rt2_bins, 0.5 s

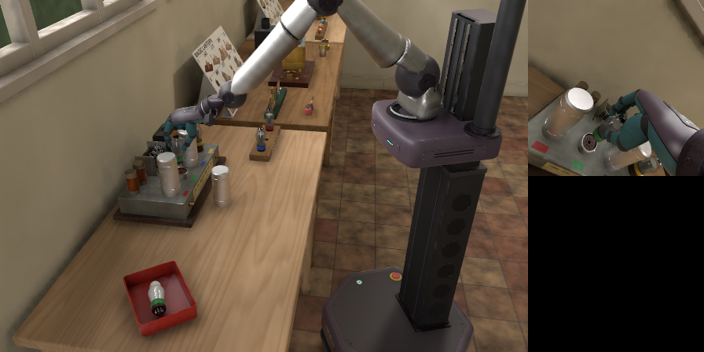R 717 -129 990, 29 -17 -94, 88 -33 33, 26, tips 17 24 124, 25 63 125, 8 67 125, -10 43 56, -22 42 51. Base. Camera 678 1141 1641, -14 -84 -53, -98 18 -2

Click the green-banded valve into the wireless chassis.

0 128 128 106 129 132 128 224 128 128 128 128 128 128 128 128 128 128 128 128 128 128 128 128 128 128
